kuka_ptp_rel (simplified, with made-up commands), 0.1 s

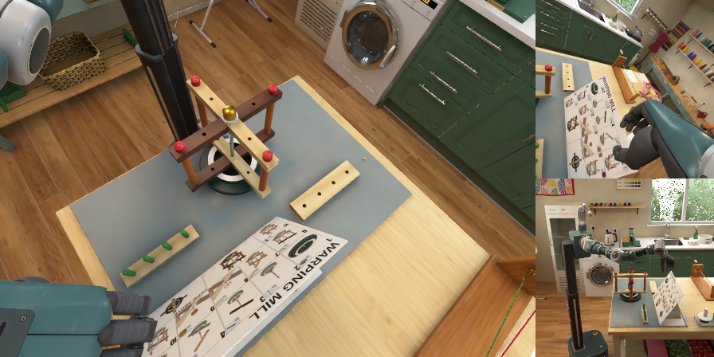R joints 74 69 -17 35 71 -97 -61, 470 -673 419, 2 0 -100, 94 35 2, 33, tips 15 22 124, 21 71 126, 4 71 125, -13 72 122, -28 73 109. Torso joints 899. Base. Camera 584 -604 726, -11 41 -91, 89 44 9

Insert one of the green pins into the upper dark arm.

PTP_REL {A1 -0.24, A2 0.31, A3 0.20, A4 0.66, A5 0.24, A6 -0.39, A7 0.38}
GRIP(27.8)
SET_thumb({thumb_x -1.0, thumb_y -7.5, thumb_z 1.0})
SET_index({index_x 0.0, index_y 3.5, index_z 1.0})
SET_ring({ring_x 0.0, ring_y 1.5, ring_z 0.0})
